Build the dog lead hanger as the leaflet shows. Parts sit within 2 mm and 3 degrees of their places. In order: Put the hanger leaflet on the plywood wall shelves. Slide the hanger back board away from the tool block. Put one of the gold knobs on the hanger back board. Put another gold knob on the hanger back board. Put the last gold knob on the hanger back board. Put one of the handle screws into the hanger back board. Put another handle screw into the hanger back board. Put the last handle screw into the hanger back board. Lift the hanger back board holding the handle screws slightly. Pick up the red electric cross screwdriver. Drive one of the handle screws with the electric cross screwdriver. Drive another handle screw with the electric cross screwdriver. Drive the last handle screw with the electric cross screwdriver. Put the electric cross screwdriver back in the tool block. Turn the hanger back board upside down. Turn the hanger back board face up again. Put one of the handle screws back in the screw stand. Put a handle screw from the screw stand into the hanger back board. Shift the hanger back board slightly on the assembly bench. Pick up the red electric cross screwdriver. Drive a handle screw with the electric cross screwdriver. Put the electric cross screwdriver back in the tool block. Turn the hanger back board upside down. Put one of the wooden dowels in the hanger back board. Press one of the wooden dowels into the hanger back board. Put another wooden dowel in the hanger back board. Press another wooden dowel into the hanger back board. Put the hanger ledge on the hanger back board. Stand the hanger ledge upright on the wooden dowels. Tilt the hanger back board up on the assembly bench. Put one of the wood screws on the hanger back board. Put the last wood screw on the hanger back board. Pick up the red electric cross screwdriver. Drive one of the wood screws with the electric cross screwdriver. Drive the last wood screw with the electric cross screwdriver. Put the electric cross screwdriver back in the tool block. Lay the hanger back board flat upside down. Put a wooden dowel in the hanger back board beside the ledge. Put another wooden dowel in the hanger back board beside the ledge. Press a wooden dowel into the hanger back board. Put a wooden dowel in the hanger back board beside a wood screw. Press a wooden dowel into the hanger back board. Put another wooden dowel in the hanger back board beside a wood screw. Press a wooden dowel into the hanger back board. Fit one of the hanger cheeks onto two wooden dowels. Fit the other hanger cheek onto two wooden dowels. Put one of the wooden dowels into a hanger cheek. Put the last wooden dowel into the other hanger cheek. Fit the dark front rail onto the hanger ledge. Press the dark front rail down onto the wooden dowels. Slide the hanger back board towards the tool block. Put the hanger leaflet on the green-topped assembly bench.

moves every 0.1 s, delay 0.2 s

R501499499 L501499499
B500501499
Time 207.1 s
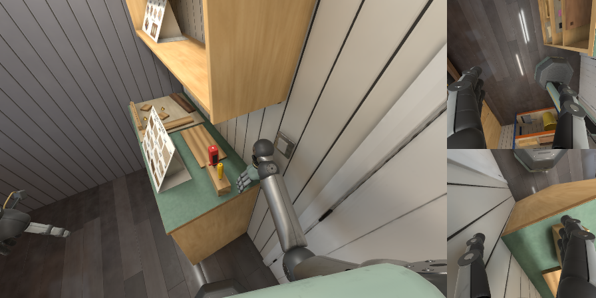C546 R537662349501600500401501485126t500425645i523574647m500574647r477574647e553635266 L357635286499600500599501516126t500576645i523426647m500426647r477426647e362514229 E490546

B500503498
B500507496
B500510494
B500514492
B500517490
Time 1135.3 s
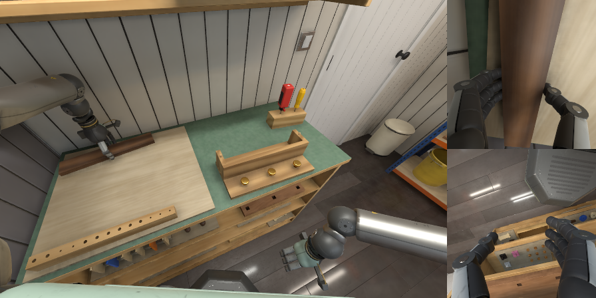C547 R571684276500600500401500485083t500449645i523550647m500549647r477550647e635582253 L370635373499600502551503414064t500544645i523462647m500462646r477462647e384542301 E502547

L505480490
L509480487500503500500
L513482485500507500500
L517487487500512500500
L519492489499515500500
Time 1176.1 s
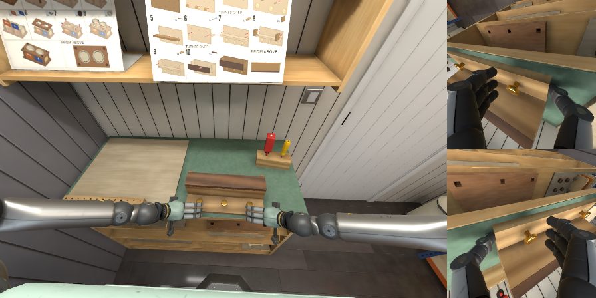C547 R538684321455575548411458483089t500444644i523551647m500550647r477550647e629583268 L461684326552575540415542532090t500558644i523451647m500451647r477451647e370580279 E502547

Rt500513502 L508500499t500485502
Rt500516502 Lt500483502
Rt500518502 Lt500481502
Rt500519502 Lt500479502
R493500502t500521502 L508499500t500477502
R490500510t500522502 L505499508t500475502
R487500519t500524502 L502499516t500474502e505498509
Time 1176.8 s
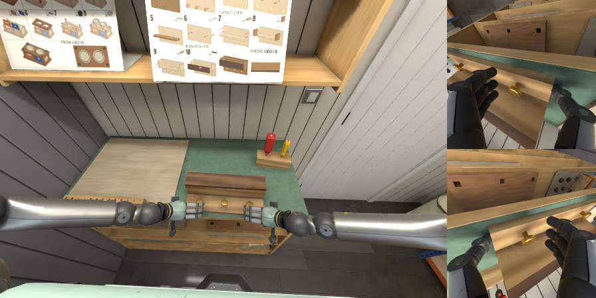C547 R537684321457576548410459484094t500439643i523551647m500550647r477550647e628584269 L462684327551576541414541531093t500561643i523451647m500451647r477451647e371580279 E502547

R483499527501497504500t500525502 L501499524500501497500t500475501
R481499532501496504500t500526501e485501521 L501498527500501497500t500476501
R480499532500495504500t500528501 L501498527500501497500t500476500
R480499531t500529501 L502498527500501496500
R481499530501496505500t500530501 L504498526t500477500
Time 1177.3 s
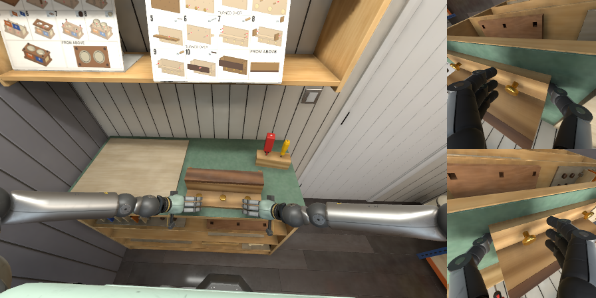C547 R535684329458577548410460484092t500441644i523551647m500550647r477550647e624584275 L459685334550576541413540530086t500555645i523451647m500451647r477451647e371579283 E502547

R483499529t500531500 L507497524501502497500
R485499525t500532500 L510497521
R486499520501496505500t500532500 L512497518t500477499
R487499513t500532499 L513497512
Lt500476499
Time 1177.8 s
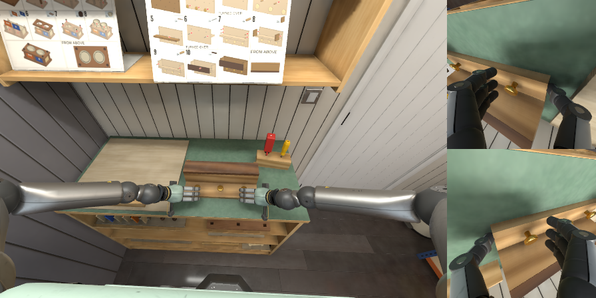C547 R533685344458577547410461483088t500444644i523551647m500550647r477550647e619584282 L456685347549577542413540528085t500553645i523451647m500451647r477451647e374578286 E502547

Rt500530498
Rt500530498 Lt500475499
R485498500
R485498504t500530498 L514497503
R486498514e490501511 L514497514t500474499
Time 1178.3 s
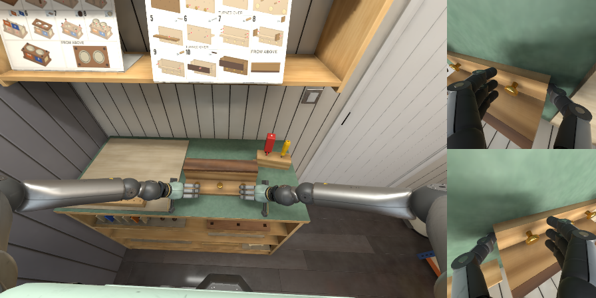C547 R533685347457577547410461483085t500447645i523551647m500550647r477550647e618584282 L456685350548577542413540528085t500554645i523451647m500451647r477451647e375578286 E502547

R486498526 L515497525e515503517
R486497535 L516497534e519503520
R486497537 L517497537t500473498e521504520
R487497537 L517497537e522505519
R487497535 L517496535e523506519
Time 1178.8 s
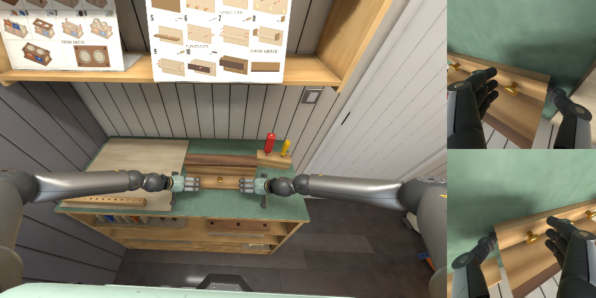C547 R534685356457577547410460483084t500449645i523551647m500550647r477550647e614583287 L455685359548577542412540527085t500553645i523451647m500451647r477451647e379578291 E502547

R486497535 L518496535e525507519
R486497534 L518496534501503495500e526507519
R486497531t500527498 L518496530
R487497524 L516496523
R490497512 L512496513
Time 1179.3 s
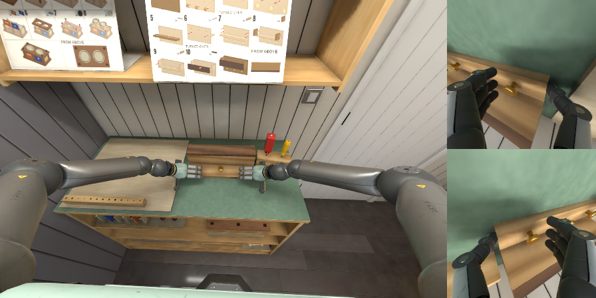C547 R535685375457577547410460483083t500450645i523551647m500550647r477550647e606583294 L456685378548577542413540527084t500552645i523451647m500451647r477451647e388580299 E502547

R495497503t500526498 L506496505t500474499
R503497499 L498496501
R508496498t500522498 L492495501t500477499
R511494498t500517498 L490493500t500482498
R510494497t500509499 L492494499t500490499
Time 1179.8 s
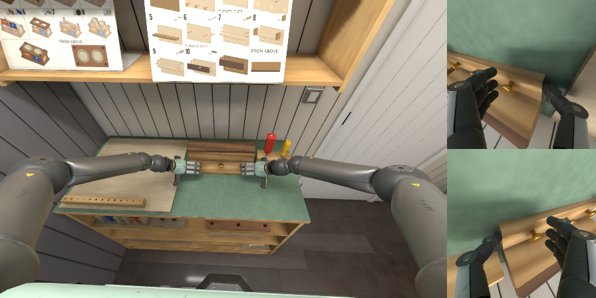C547 R538685379454576546411458481073t500460645i523551647m500550647r477550647e604584294 L454685382551576541414542528074t500542645i523451647m500451647r477451647e391580299 E502547

R506497498t500501500 L495497499t500498500
Rt500483501 Lt500515501
Rt500479501 Lt500520501
Rt500481500 Lt500518500
Lt500512500
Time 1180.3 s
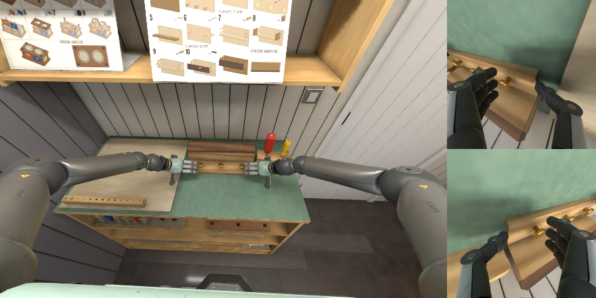C547 R541683379453575546412457480069t500464645i523551647m500550647r477550647e606583293 L451684383552575541415543530068t500536645i523451647m500451647r477451647e389580299 E502547

Rt500497500 L500498498t500503500i500501500
R501492496t500505500i500497500m500497500r500497500 L499492496t500495500i500504500m500503500r500503500
R500482492i500495500m500495500r500496500 L499482492t500495500i500505500m500505500r500504500
R501470490501499500500t500503500r500496500 L499470488i500505500r500504500
R502461488503499500500i500495500m500495500r500495500e520479492 L498463484502501500500i500505500m500505500r500504500
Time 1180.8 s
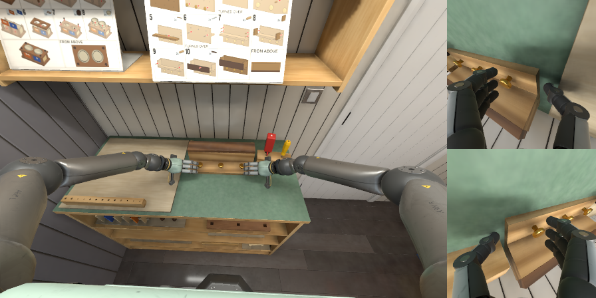C547 R541681378453575546412457480079t500453645i523549647m500549647r477549647e607582292 L450682382552575541415543530078t500547645i523452647m500452647r477452647e388579298 E502547

R505455489506498501500i500495500m500495500r500495500e523477488 L496457482504502499500i500505500m500505500r500505500
R508450491509497502500i500495500m500495500r500495500e526477483 L493452480506503498500i500505500m500505500r500505500
R510447492510497502500t500502500i500495500m500495500r500495500 L492449482508503497500t500498500i500505500m500505500r500505500
R509446492510497502500i500495500m500495500r500495500 L493449484509503497500t500496500i500505500m500505500r500505500e476480474
R509446493511497502500t500504500i500495500m500495500r500495500 L494447488510503497500i500505500m500505500r500505500e479481474
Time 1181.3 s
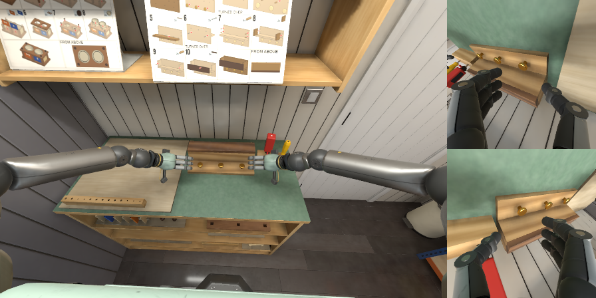C547 R543659373450569552413458473070t500454645i523542647m500542647r477543647e619571285 L448660373555571545417542535069t500545645i523460647m500459647r477458647e375568289 E502547

R510447493511497502500t500504500i500495500m500495500r500495500 L494446492511504497500t500496500i500505500m500505500r500505500e482482475
R510447493510497501500t500504500i500495500m500495500r500495500 L494446494511504497500t500495500i500505500m500505500r500505500e484486474
R509446494510497501500t500505500i500495500m500495500r500495500 L495446494511504497500i500505500m500505500r500505500
R509447493511497502500t500505500i500495500m500495500r500495500 L495447494511503497500t500495500i500505500m500505500r500505500
R510446493511497502500t500505500i500495500m500495500r500495500 L495446494511503497500t500495500i500505500m500505500r500505500
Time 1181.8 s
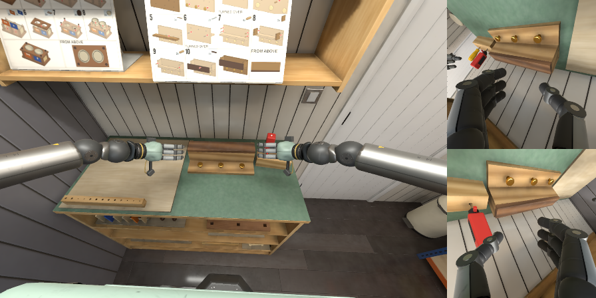C547 R548630370446557562416463461059t500459645i523535647m500535647r477536647e632561272 L445631369561558554421539548056t500540645i523466647m500466647r477465647e362558274 E502547

R510447493511497502500t500505500i500495500m500495500r500495500 L495447494511503498500t500495500i500505500m500505500r500505500
R510447493510497502500t500505500i500495500m500495500r500495500 L495446494511502498500t500494500i500505500m500505500r500506500
R509448493510497502500t500505500i500495500m500494500r500494500 L495447494511502498500t500494500i500505500m500506500r500506500
R509447494511497501500t500506500i500495500m500494500r500494500 L495447494512502498500t500494500i500505500m500506500r500506500
R509447494511497501500t500506500i500495500m500494500r500494500e506489481 L495447495512502498500t500494500i500505500m500506500r500506500e497499489
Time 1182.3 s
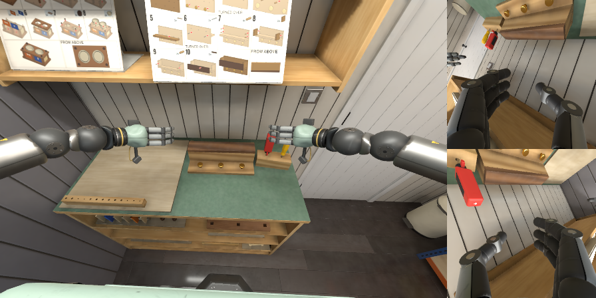C547 R553603367441544568419469450046t500465645i523529647m500529647r477529647e639555258 L442605367566545561425532558044t500534645i523473647m500472647r477471647e356554260 E502547

R510446495511497501500t500506500i500495500m500494500r500494500 L495446496512502498500t500494500i500505500m500506500r500506500e497496485
R510445497512498502500t500506500i500495500m500494500r500494500 L496446498511502497500t500494500i500505500m500506500r500506500
R510446498512499502500t500506500i500495500m500494500r500494500 L497445502511501497500t500494500i500505500m500506500r500506500
R509447498512499501500t500506500i500495500m500494500r500494500 L498447505511501498500t500494500i500505500m500506500r500506500
R509446499512499500500t500506500i500494500m500494500r500494500 L499446508511501499500t500493500i500505500m500506500r500506500
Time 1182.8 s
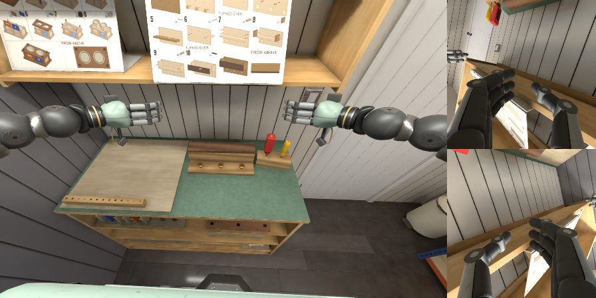C547 R558575365437528573422479441030t500472645i523522647m500520647r477521647e642551247 L440577365569529566428521566028t500526646i523480647m500481647r477480647e354552250 E502547

R510448501511500501500t500506500i500494500m500494500r500494500 L500448511511500499500t500493500i500505500m500506500r500506500
R510447505511500501500t500506500i500494500m500494500r500494500 L500447514510499498500t500493500i500505500m500506500r500506500
R510448511511500501500t500506500i500494500m500494500r500494500e498497503 L501448515510500498500t500493500i500505500m500506500r500506500e504491517
R509450518510500500500t500506500i500494500m500494500r500494500e496492516 L501449516510500499500t500493500i500505500m500506500r500506500e506488519
R508456520507500500500t500506500i500494500m500494500r500494500 L501451515510500499500t500494500i500505500m500505500r500506500
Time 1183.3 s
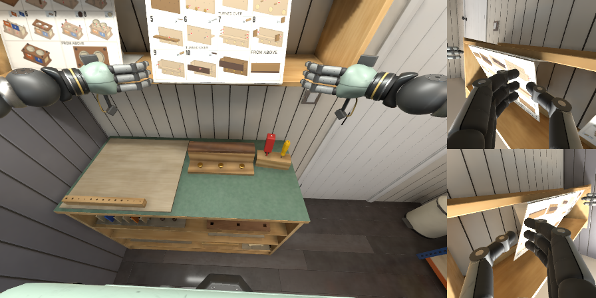C547 R563544367436510577423492437012t500481645i523513647m500511647r477511647e643548243 L439545372570512570429509570009t500516646i523488647m500490647r477490647e354550253 E502547

R507463518506500500500t500506500i500494500 L502460512507500499500t500494500i500505500
R506471514505501501500t500506499 L501469509506499499500t500498499i500501500m500502499r500502499
R504479509504501501500t500506499 L501477505504499499500t500487494i500506498m500508497r500507497
R502488504t500506500 L500486501503500499500t500474484i500514493m500515492r500514493
R501494500t500511495i500494497m500493497r500494497 L500494499t500471482i500515492m500517491r500515492
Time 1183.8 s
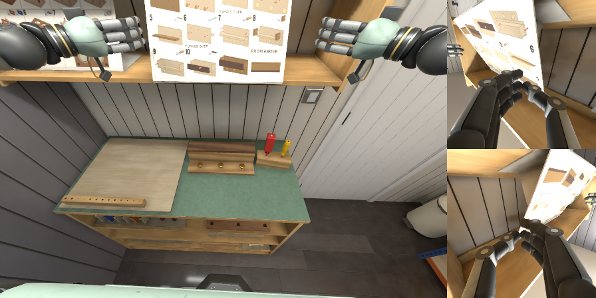C547 R567524375437501577423499437000t500488645i523506647m500505647r477505647e641544251 L440525378570502571429501570000t500510646i523493647m500494647r477496647e357544260 E502547

Rt500514493i500492496m500491496r500492496 Lt500480488i500508496m500515493r500507496
Rt500506496i500497498m500495497r500497498 Lt500490494i500498501m500513495r500498501
Rt500501499i500502501m500496498r500502501 Lt500498498i500493504m500510496r500492504
Rm500496499 Lt500504501i500490505m500506498r500490505
Rm500497499 Lt500505501i500492504m500505498r500492504 B499502500
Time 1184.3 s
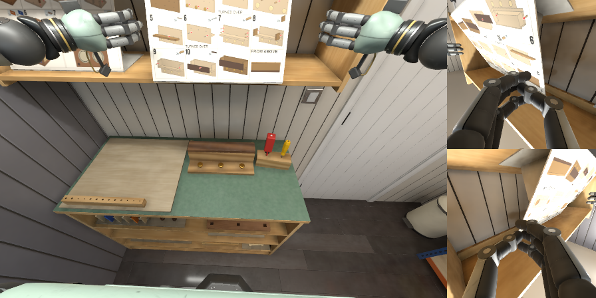C547 R568521377437500578422500437000t500493644i523499644m500507648r477499644e641543252 L440521379570499571429500570000t500502642i523505641m500490648r477507641e357544262 E502547

B492508500
Rt500501499 B482517499
B475523499
R492494491501500499500 B476523499
Lt500499500 B484515499
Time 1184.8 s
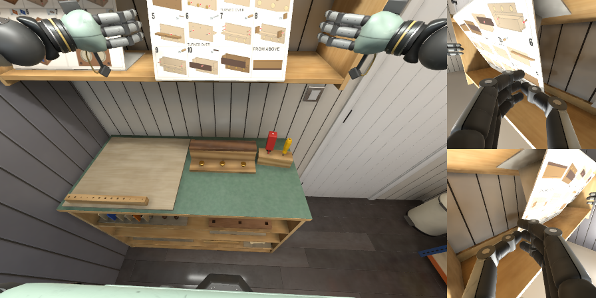C547 R568522376437500578422499437000t500492644i523502646m500506647r477502646e640543251 L440522379570500571429500570000t500508643i523496646m500493647r477498646e356544260 E502547

Lm500503499
Rt500502499
Rt500503499m500496498
hold
Lm500504499
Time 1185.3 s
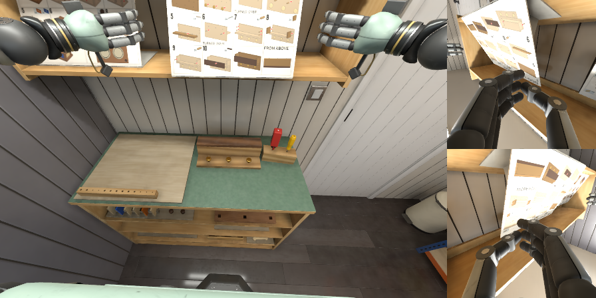C547 R568520378437500578422501437000t500491644i523502646m500506647r477502646e643544255 L441521380570499571429500570000t500508644i523496646m500493647r477498646e360544265 E502547

Lt500498500
hold
hold
Rm500497499
R504502503t500502499 L504501503
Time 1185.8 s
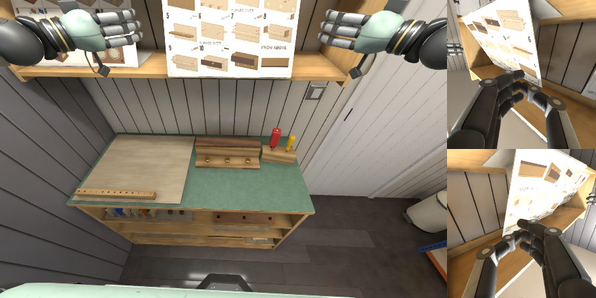C547 R568520376437499577422501437000t500492644i523502646m500506647r477502646e641543253 L440521379570499571429500570000t500507644i523496646m500493648r477498646e357544262 E502547

R502500507 L503499508
R499498515 L501498516
R497499527 L501499527500500500500
R496501537 L501501538
R497502541499499500500 L503501542499500500500
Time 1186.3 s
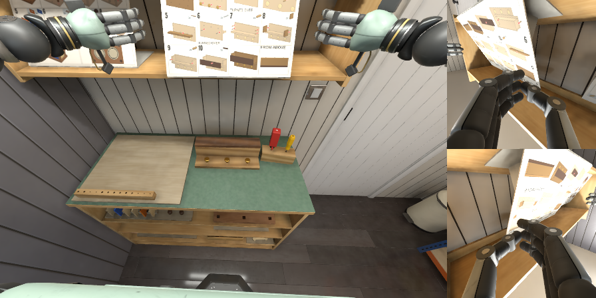C547 R567521382437500578422500437000t500492644i523502646m500506647r477502646e639543256 L440521385570499571429500570000t500507644i523496646m500493648r477498646e358543265 E502547

R499501538 L504501539
R499499533 L504499534500499500500
R499498528e483494527 L503497529e518493525
R499497523t500503500m500496499e483493524 L503497524
R499497519 L502498520
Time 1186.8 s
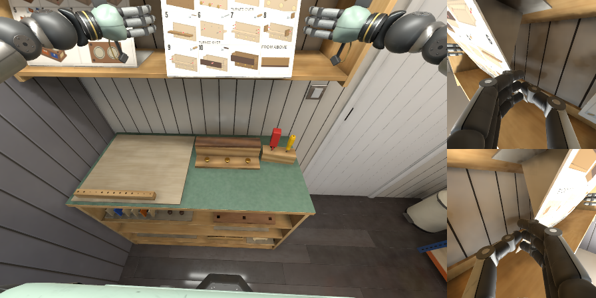C547 R566522402436501577423499436000t500492644i523502646m500506647r477502646e631541272 L442522406570500571429500570000t500507644i523496646m500493648r477498646e367540280 E502547

R498499514 L503500515
R496500509 L504500509
R493499503t500502499m500497498 L507499503
R491499499 L509498499
R489498497 L511498497
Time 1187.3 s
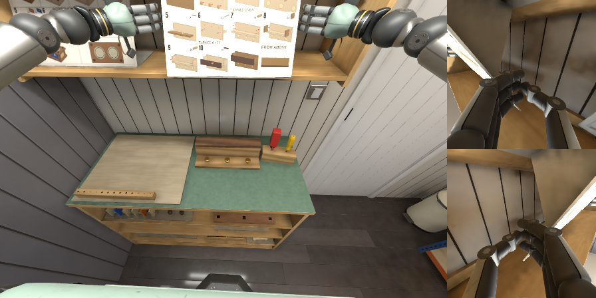C547 R565522412436500577423499436000t500492645i523502646m500506648r477502646e625539280 L444522415570500571429500570000t500507644i523496646m500493648r477498646e374538289 E502547

R489498498 L511499497
R490498498 L510499497
R491499498t500502498 Lm500500499
L509499498t500497498
Rt500503498m500501500 Lt500497498
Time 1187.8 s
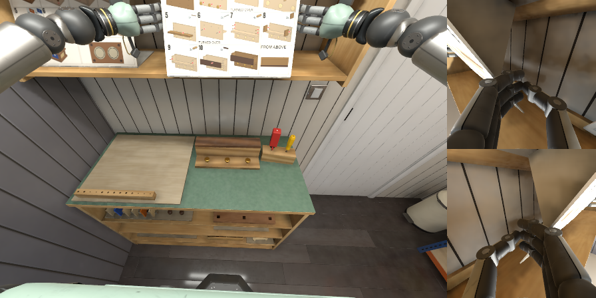C547 R563522412436500577423499436000t500490645i523502646m500503646r477501645e624539282 L447522415570500572428500570000t500510645i523496646m500497647r477498646e375538290 E502547

Lt500497498
Rt500503499m500502500 Lt500497498m500497500
Lt500498498
R492493498m500503500 L508493497
R492484498t500503498 L508485497m500496500
R492478497t500502498 L508479497
R492480497 L508479496t500498499m500495501
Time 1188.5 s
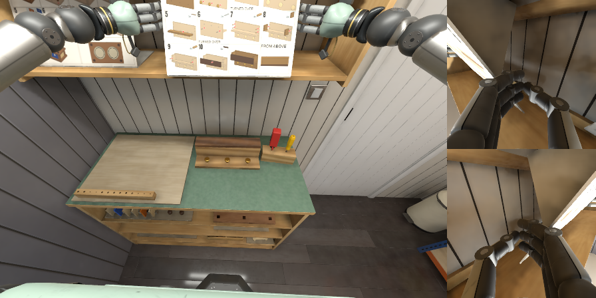C547 R562520412436500577423499436000t500489645i523502646m500502646r477501645e624539282 L447520415570500572428500570000t500511644i523496646m500498646r477498646e375538290 E502547

R492486497t500502499m500504501 L508486496
R492492497 L508492497m500495501
Lt500498499m500494501
Rt500502499m500505501
Lt500498499
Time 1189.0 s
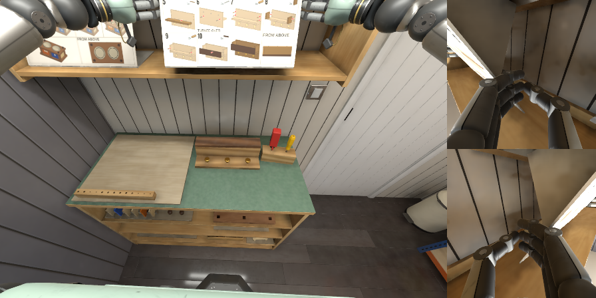C547 R562514412436500577423499436000t500488644i523502646m500502645r477500645e623535282 L447514415570500572428500570000t500512644i523496646m500498645r477498646e376535291 E502547

L508498496t500499499
R492498487t500502499 L508498487m500493502
R493498475 L508498475
R493497461t500502499 L508497461
R494496452m500506502e520502472 L509496451e481502474
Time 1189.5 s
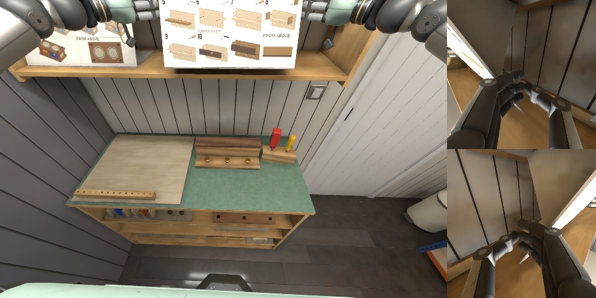C547 R562514409436500577423499436000t500488644i523502646m500501645r477500645e624536280 L447514412570500572428500570000t500513643i523496646m500499645r477498646e375535289 E502547

R494497448 L509496447
R494498447t500502499 L509497447t500499499m500492502
R494498449t500501499 L508499449
R494499450 L508500450
R494502450 L508503450t500499500
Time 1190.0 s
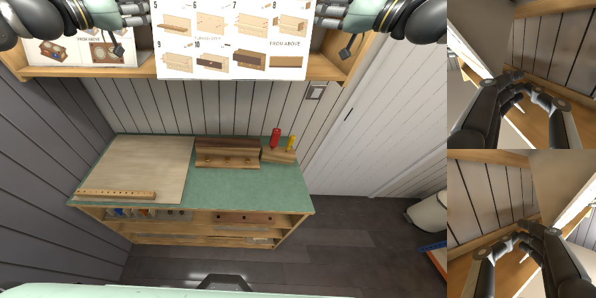C547 R563513388437500577423499437000t500487644i523502646m500501645r477500645e635539264 L448513391570500572428500570000t500513643i523496646m500499645r477498646e364538275 E502547

R495508450 L508508450
R495519457m500507502 L507520457m500491503
R494533467 L507533467
R494544481500500500500 L507544481
R494548492 L506548493
